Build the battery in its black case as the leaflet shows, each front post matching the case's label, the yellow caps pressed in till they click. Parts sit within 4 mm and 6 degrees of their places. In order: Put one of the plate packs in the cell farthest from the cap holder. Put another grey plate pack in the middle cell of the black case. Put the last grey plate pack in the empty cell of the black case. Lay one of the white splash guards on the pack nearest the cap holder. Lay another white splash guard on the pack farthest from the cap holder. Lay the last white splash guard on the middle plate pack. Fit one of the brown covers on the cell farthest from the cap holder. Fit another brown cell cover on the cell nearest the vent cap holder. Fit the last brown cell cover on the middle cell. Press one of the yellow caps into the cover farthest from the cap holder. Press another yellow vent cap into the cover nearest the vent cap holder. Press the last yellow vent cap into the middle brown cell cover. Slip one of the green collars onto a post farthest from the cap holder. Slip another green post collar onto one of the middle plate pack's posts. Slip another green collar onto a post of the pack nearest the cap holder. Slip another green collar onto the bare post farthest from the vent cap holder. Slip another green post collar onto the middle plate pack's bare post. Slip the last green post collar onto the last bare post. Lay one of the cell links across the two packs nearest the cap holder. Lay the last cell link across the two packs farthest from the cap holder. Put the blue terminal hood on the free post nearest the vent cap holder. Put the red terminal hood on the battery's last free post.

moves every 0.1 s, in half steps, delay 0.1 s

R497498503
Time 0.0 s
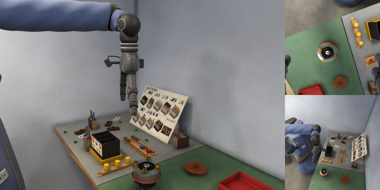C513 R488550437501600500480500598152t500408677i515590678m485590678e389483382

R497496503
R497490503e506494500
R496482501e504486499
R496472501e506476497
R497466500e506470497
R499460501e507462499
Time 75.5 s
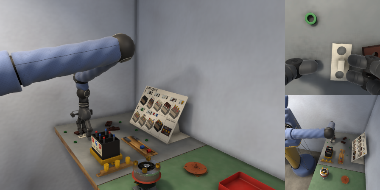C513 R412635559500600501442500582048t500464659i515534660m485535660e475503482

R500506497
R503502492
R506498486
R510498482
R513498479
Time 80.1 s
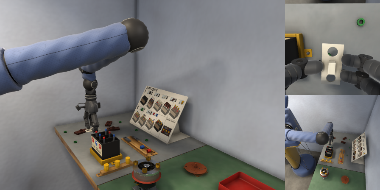C513 R431615532500600501449499586029t500472658i515524660m485524660e489490448

R566448399497494500500e526484363
R565468403497494500500e521500370
R559488412497494500500e517512386
R542502434e512516418
R525504462499498499500
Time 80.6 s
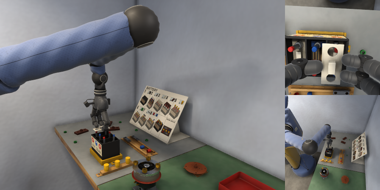C513 R449605507500600501445499583029t500472658i515524660m485524660e495487414

R509502486
hold
R497498500
hold
hold
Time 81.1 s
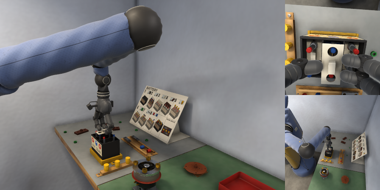C513 R453606502500600500444500583029t500472658i515524660m485524660e496488408

R497498500
R497500500
R496504501
R497508500
R497510500
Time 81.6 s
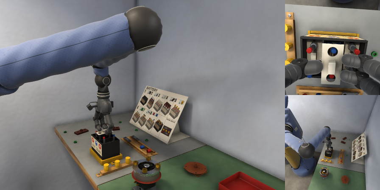C513 R453606502500600500444500583029t500472658i515524660m485524660e496489408

R497510500
hold
hold
hold
Rt500502499i500498499m500498499
Rt500501500i500499500m500499500
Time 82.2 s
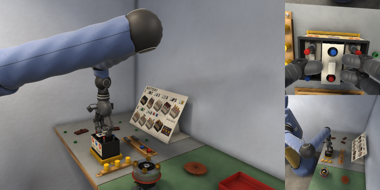C513 R453609502500600500444500583029t500472658i515524660m485524660e496490409

Rt500499500i500501500m500501500
Rt500498500i500502500m500502500
Rt500496500i500504500m500504500
Rt500494500i500508500m500508500
hold
hold
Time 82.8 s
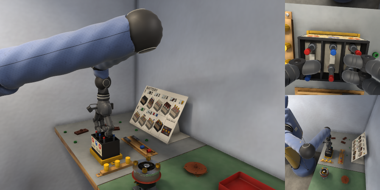C513 R453609502500600500444500583039t500468659i515529660m485529660e496490409

Rt500499500i500504501
hold
R497496500i500503501
R497486500i500503501
R497474500i500503501
R497464500i500501500
